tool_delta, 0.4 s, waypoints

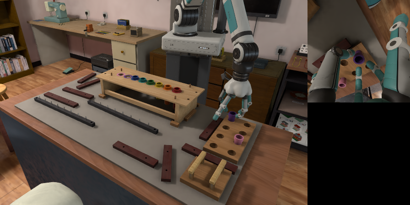R 332 497 788, 0 100 0, 82 0 -57, 44, tips 0 -29 147, 109 -35 133, 18 24 147, -18 25 147, -113 -37 129. Base. Camera 571, 0 50 87, 100 0 0

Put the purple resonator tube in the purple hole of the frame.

R500499510500500500469t500516495i502499497m491488496r508488496l502500502
